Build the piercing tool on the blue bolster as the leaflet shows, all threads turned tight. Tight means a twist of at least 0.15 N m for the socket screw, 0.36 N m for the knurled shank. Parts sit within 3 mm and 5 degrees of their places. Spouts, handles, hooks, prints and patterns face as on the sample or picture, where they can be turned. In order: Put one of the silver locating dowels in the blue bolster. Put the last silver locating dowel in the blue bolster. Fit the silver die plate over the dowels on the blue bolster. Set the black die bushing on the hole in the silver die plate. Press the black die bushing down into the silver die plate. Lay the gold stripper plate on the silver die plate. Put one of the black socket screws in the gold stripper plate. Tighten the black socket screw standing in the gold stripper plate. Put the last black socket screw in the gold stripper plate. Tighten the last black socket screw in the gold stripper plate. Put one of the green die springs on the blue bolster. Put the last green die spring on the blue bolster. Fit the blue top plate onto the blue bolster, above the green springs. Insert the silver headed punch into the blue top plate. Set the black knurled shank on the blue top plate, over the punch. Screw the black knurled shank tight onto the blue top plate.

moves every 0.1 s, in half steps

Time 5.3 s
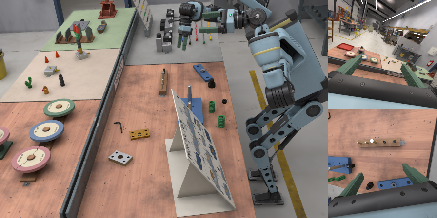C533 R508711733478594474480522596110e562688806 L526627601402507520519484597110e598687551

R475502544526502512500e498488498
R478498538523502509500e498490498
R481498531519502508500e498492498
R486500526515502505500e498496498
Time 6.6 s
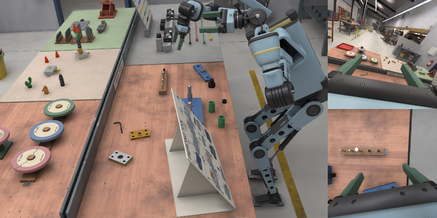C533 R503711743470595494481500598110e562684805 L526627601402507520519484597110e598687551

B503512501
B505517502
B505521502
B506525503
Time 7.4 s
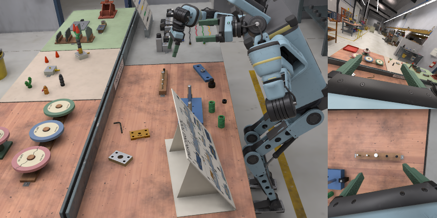C533 R494711718470595494480500598110e553684783 L520627577402508518517484597110e594687530

B509536504
B509536504
B508535504
B508534503
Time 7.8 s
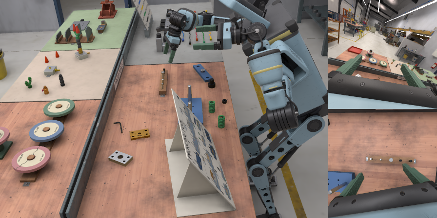C533 R489711701470595494478500598110e547684767 L516627560402508517516484597110e590687514

B508532503
B507529503
B506525503
B505520503
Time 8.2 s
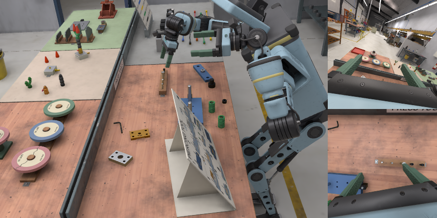C533 R485711688470595493478500597110e542684753 L513627547402508517515483597110e588687501

B504515502
B502511501
B501506500
hold
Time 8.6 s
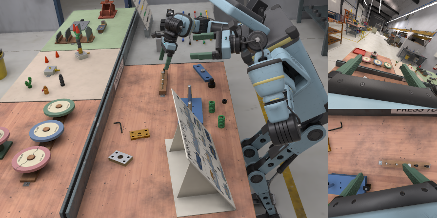C533 R484711684470595493477500597110e540684748 L513627542402507516515483597110e587687496

hold
hold
hold
hold
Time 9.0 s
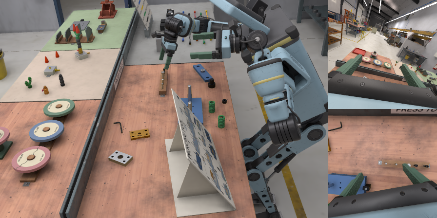C533 R484711684470595493477500597110e540684748 L513627543402507516515484598110e587687496

hold
hold
R498518501501500494460
R495540505503500486460
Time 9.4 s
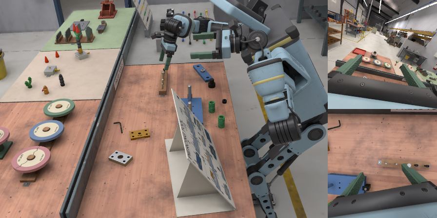C533 R483714684473596494477500597098e540685748 L513627543402507516515484598110e587687496

R490568506506502477460
R487586509508502469460
R487586509507502471460
R490572508506502475470
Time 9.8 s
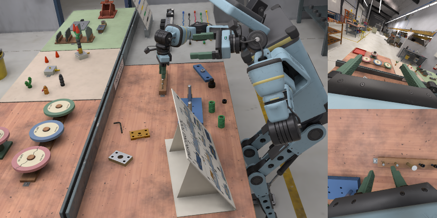C533 R481731686493600499479499598040e537691742 L513627543402508516515484598110e587687496

R495548505504502483500
R497530503502500490500
R500514502501500496500
hold
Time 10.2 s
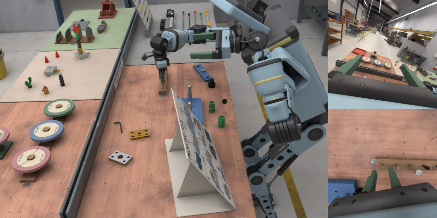C533 R480737687501600501479499598032e535693738 L513627543402507516515484598110e587687496

hold
R498510500500500500497
R498520501
R500530502500500500492
R500534500
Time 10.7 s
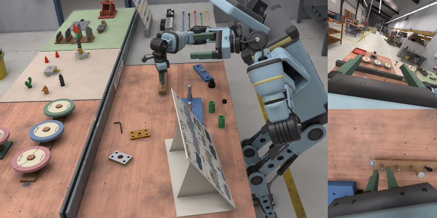C533 R480741687501600501479499598020e536695738 L513627543402507516515484598110e587687496

R500528500
R500516500
R500508500
hold
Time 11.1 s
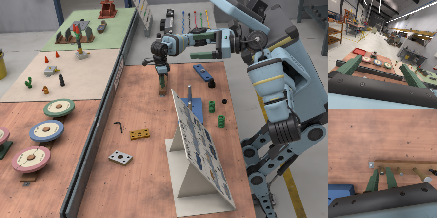C533 R480745687501600501479499598020e536697738 L513627543402507516515484598110e587687496

hold
R500500500500500500480
hold
hold
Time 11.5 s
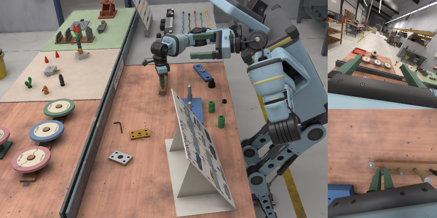C533 R480745687501600501479499598009e536697738 L513627543402507516515484598110e587687496

hold
hold
hold
R500480500
R500458498
